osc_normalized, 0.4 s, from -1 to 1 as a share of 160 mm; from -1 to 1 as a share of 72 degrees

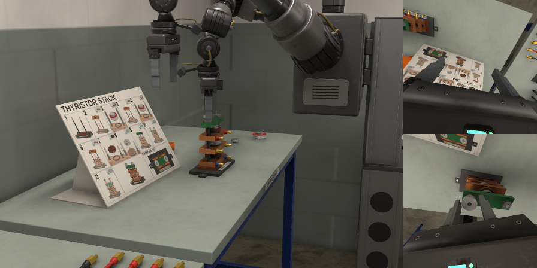R 416 47 191, 0 0 -100, 36 -93 0, 41. L 449 311 328, 0 0 -100, 0 100 0, 110. Base. Camera -77 1574 487, 31 -92 -22, -95 -32 0

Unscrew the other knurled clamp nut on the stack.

[-0.004, -0.001, 0.000, 0.000, -0.003, -0.647, 0.25, 0.000, 0.000, 0.000, 0.000, 0.000, 0.000, -1.00, 0.000, 0.000, 0.000]
